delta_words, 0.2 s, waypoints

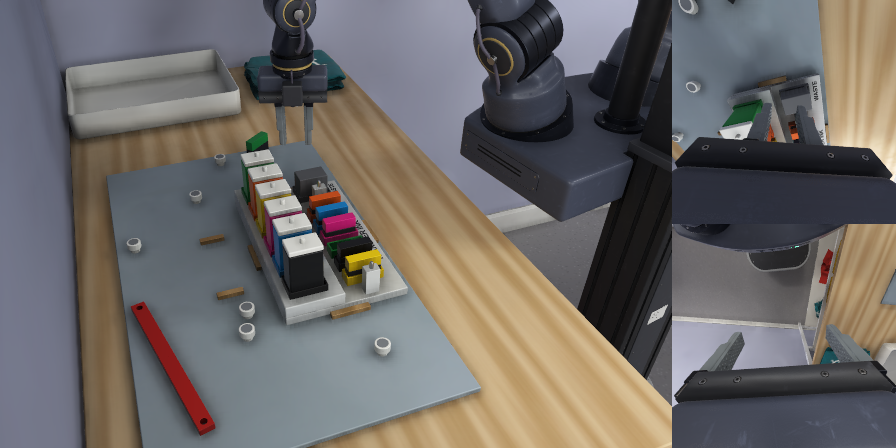R 327 262 1292, 0 100 0, -87 0 -50, 110. L -69 510 950, 0 100 0, 100 0 2, 32. Base. Camera 644, 0 59 81, 100 0 0

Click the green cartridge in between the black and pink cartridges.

R right 1 tipaway 0 L left 60 down 10 away 90 cw 20 B500500499
